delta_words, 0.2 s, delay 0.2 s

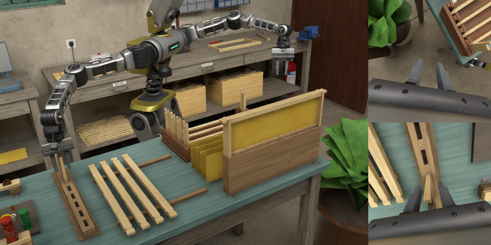R -512 699 1161, 0 100 0, -87 0 -50, 36. L 463 561 1744, -8 96 -28, -96 0 28, 30. Base. Camera 801, -3 42 91, 100 6 0

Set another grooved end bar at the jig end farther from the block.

R right 0 close 36 L right 0 B500500500
